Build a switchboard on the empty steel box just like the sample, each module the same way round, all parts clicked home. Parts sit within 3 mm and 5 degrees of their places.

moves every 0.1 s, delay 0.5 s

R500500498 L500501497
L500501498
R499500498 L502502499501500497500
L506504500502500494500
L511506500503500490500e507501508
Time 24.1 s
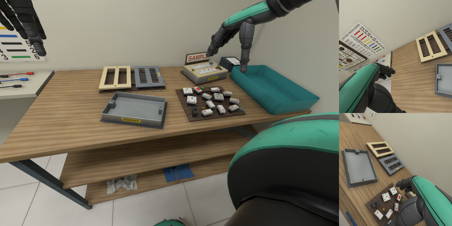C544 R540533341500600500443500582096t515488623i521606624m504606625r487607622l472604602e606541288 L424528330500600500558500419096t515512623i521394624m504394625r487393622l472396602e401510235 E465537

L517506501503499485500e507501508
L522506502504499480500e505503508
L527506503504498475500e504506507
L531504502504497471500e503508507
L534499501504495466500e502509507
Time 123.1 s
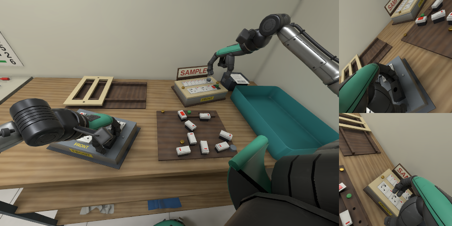C543 R552560374500600500443500582054t515512625i524582625m507582625r490540566l479539560e609541289 L455593310502600499478500402056t515489624i524417625m506420625r490460561l478459555e391553225 E465537

L497509488r500500502l501501501
L498513496
L500513499m500501500
L500514499499500501500
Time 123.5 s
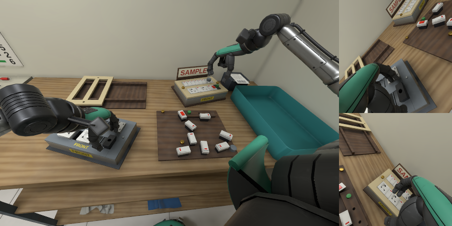C543 R552560373500600500443500582054t515512625i524582625m507582625r490540566l479539560e609541288 L455586308500600497478497402060t515490624i524417625m506414626r490460564l478460559e390548225 E465537

L500516499
L499515499
L499512499i500498501m500497501
Li500497501
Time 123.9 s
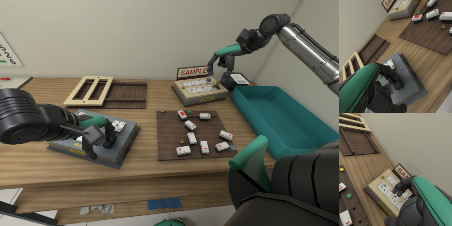C543 R552560374500600500443500582054t515512625i524582625m507582625r490540566l479539560e610541289 L454588302499600492479492403055t515488624i524418625m506418625r490460566l479461560e389549223 E465537

Lm500496501
R499501501500499500500t500502500i500498500m500499500 L499510499i501496501m500495501
R499502499500497500500t500504499m500498499r500500499l500500499 L499504499i501495502m500494502
R499504497500494500500t500501500m500499500r499500500 L499495499
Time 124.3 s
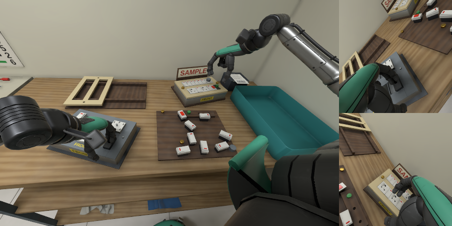C543 R552560374500600500443500582054t515512625i524582625m507582625r490540566l479539560e609541289 L454590303499600494478493403052t515488624i523421624m506421624r490460566l479461560e389550223 E465537

R499507493500490500500r499500500 L498483499m500495501
R500509489500486500500r500500501 L496471498i500498500
R500511484500483500500 L489468492499498500500i500502499m500502499e493482493
R500511481499481500500 L480473485500496500500
R499512480499480501500 L471482480500494500500
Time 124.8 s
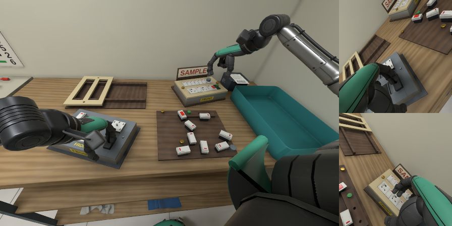C543 R552560373500600500442500581052t515514624i524580625m507581625r490540566l479539560e609541289 L454590303499600493479493403053t515488624i524420625m506420625r490460566l479461560e389550223 E465537

R499513479500479501500e501509493 L465489477501493500500m500501500
R500514477500479500500 L459493473501491500500m500501500
R500512476500480500500 L456493471500490500500
R501513473499480500500 L455493469500491500500
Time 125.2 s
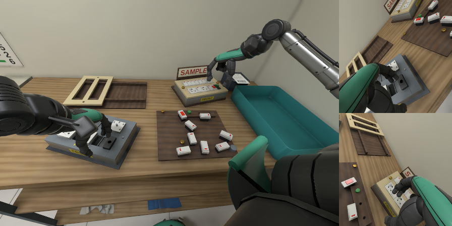C543 R552564369500600500428500569052t515513624i524580625m507580625r490540566l479539559e611543285 L452581301498600491479491403057t515488624i524417626m506416626r490460566l479461560e388545222 E465537

R500513471499480501500 L455493470500491501500
R501513469499480500500 L455493470500491501500
R502513466499480500500e502511485 L455493470500490500500
R502513462499480500500 L455493469501490500500
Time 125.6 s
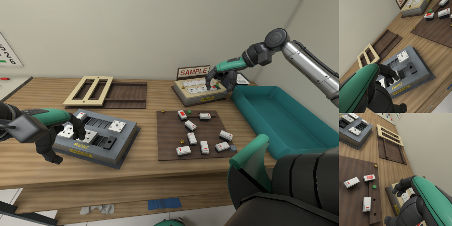C543 R552569360500600500411500545052t515513624i524580625m507580625r490540566l479539559e612546281 L438575292499600493490493401055t515488624i524419626m506418625r490460566l479461560e382542206 E465537

R502513458499480500500 L454493469501491500500
R503512455500480500500 L454492470501491501500
R503512455500481500500e501511473 L455492470500491501500
R503512460499483500500e500510476 L455493470500490500500
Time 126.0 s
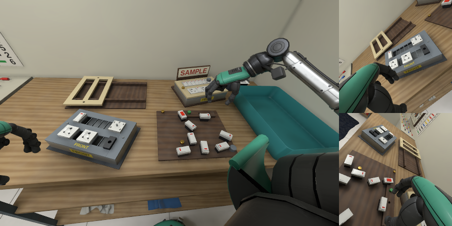C543 R552575347500600500401500515052t515513624i524580625m507580625r490540566l479539559e613550275 L417572277500600494505494400055t515488624i524419626m506418625r490460566l479461560e382538178 E465537

R502512466499486500500e499506480 L455493470501490500500
R502516474499489499500e499505483 L454493470501490500500
R501520482499492499500 L455493469501491501500
R501520490499496500500 L455493470500491501500e516497479
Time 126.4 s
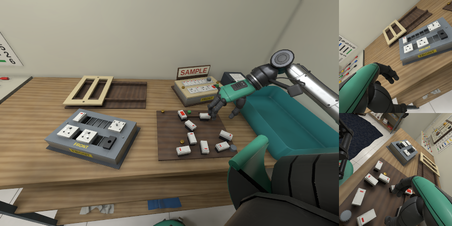C543 R553580329500600501401500486052t515513624i524580625m507580625r490540566l479539559e614554264 L399569265500600496518496402055t515488624i524419626m506418625r490460566l479461560e389533159 E465537

R500516496 L455493470500490500500e513499485
R500509500 L454492470501490500500
L454493469501491500500
L455493470501491501500
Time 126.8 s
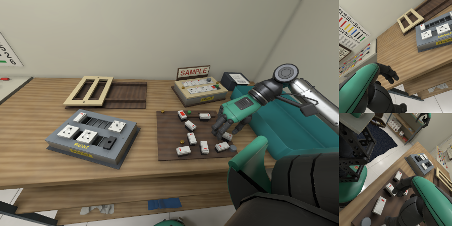C543 R554587317501600500405501468052t515513624i524580625m507580625r490540566l479539559e614557257 L380566252501600497532497405055t515488624i524419626m506418625r490460566l479461560e397529146 E465537

L456493471501491501500
L461493474500491501500
L467494478500493500500
L476496484500495500500
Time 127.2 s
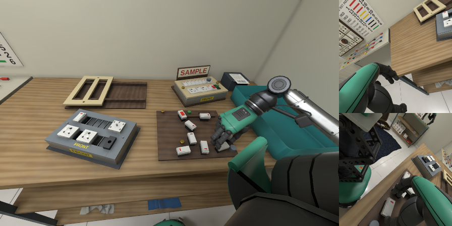C543 R554592315500600499406500466052t515513624i524580625m507580625r490540566l479539559e614557255 L362563239501600498544498410055t515488624i524419626m506418625r490460566l479461560e402528140 E465537

R500500500500499500500 L485497489500497500500
L493498495500498501500
hold
L500500500
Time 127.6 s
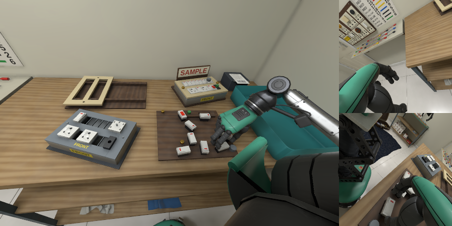C543 R554592315500600500406500466052t515513624i524580625m507580625r490540566l479539559e614557255 L346560229501600500554499416055t515488624i524419626m506418625r490460566l479461560e403527139 E465537

hold
R500501500
R500507499500501500500
R500513499
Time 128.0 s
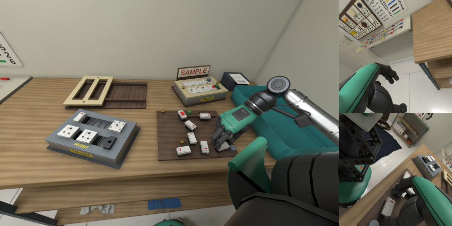C543 R554592315500600500406500465052t515513624i524580625m507580625r490540566l479539559e614557255 L339559224501600500558500419055t515488624i524419626m506418625r490460566l479461560e403527140 E465537

R500515499
R500512500
R500507500
R500503500
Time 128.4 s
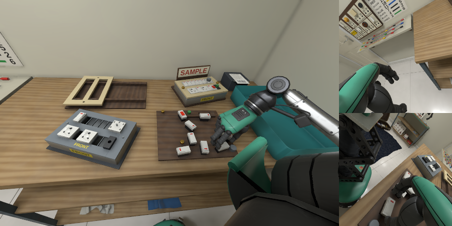C543 R554593315500600500406500465052t515513624i524580625m507580625r490540566l479539559e614557255 L339559224500600500558500419055t515488624i524419626m506418625r490460566l479461560e403527139 E465537

R500501500
hold
hold
Rt500503500i500498500m500497500
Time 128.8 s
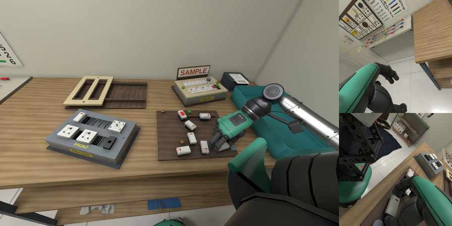C543 R554598315500600499406500466052t515513624i524580625m507580625r490540566l479539559e614557254 L339559224500600500558500419055t515488624i524419626m506418625r490460566l479461560e403527139 E465537

Rt500505500i500495500m500495500
Rt500505500m500495500
Rt500505500i500495500m500495500
Rt500504500i500496500m500496500
Ri500499500m500498499r500500499
Rt501508499i500498500m499497499r500500497l500501498
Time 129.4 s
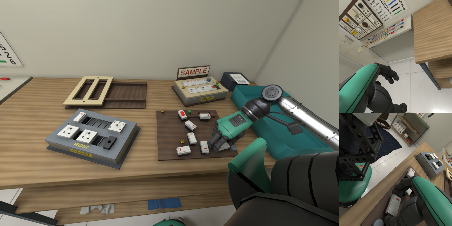C543 R554599315500600499406500466049t515514625i524579625m507579625r490540566l479539559e614557254 L339559224500600500558500419055t515488624i524419626m506418625r490460566l479461560e403527139 E465537

Rt501512497i500496499m499496498l501500497
R500499500t501511498r500500497l501501497
R500492500t501512498i499493499m500493499r500500497l501501498
R500483500m500493499r500500497l500500498e499503502
R500475500r500500497l500500498 Le499502501
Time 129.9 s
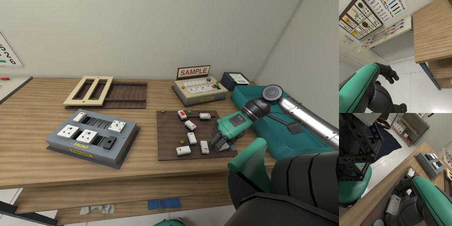C543 R554599315500600500406500466042t515517625i524575625m507575625r490540566l479539559e614557254 L339559224500600500558500419055t515488624i524419626m506418625r490460566l479461560e403527139 E465537

R500470500t500512498r500500497l500500498
R497471501500502500500
R492475503500504500500r500501497l500501498
R486484505500507500500
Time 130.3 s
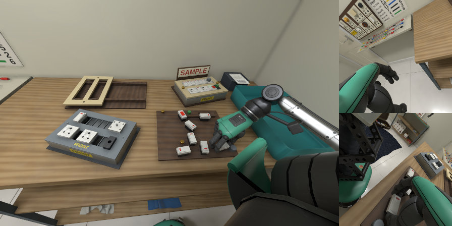C543 R554597315500600500406500466040t515519624i524575625m506575625r490540562l479540556e614557254 L339559224500600500558500419055t515488624i524419626m506418625r490460566l479461560e403527139 E465537

R480491508500509500500
R473495511500512500500r499501499l500501499
R467498513500515500500e500495518
R461499514500518500500e499494522
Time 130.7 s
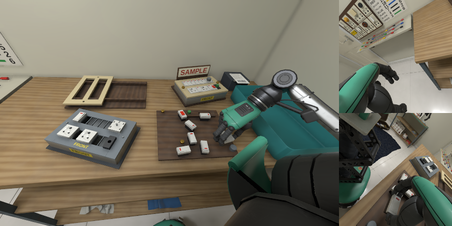C543 R554586315500600500406500467040t515519624i523574625m506574625r490540559l479540553e614557256 L339559224500600500558500419055t515488624i524419626m506418625r490460566l479461560e403527139 E465537

R458499516501520501500r500502499e498491525
R456499517501521501500e498488528
R456499516501521501500e496485531
R456499517501521501500e493481536
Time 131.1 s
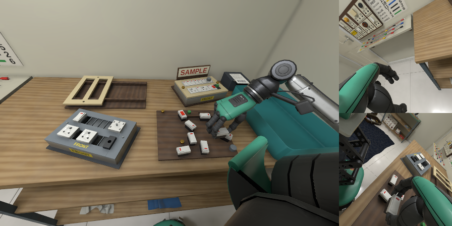C543 R544581319501600500402501482040t515519624i523574625m506574625r490541557l478541552e614554264 L339559224500600500558500419055t515488624i524419626m506418625r490460566l479461560e403527139 E465537

R456499516501521501500e489481539
R456499516501521501500
R456498516501521501500
R457499514500521501500
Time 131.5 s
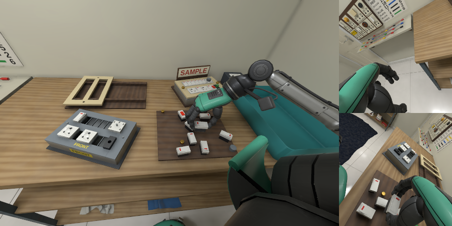C543 R529581325501600499400501506040t515519624i523574625m506574625r490543556l478542551e614551272 L339559224500600500558500419055t515488624i524419626m506418625r490460566l479461560e403527139 E465537

R457499513501521500500
R457499510501520500500
R457499509501520500500
R458499507501521501500
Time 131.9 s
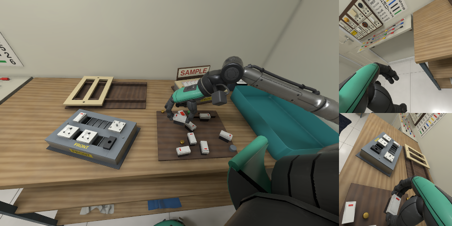C543 R511581331500600500406500534040t515519624i523574625m506574625r490543556l478542551e609543289 L339559224500600500558500419055t515488624i524419626m506418625r490460566l479461560e403527139 E465537

R458499506501521500500e449475533
R459499504501521500500e446474528
R459498502501521500500
R459498500501521500500
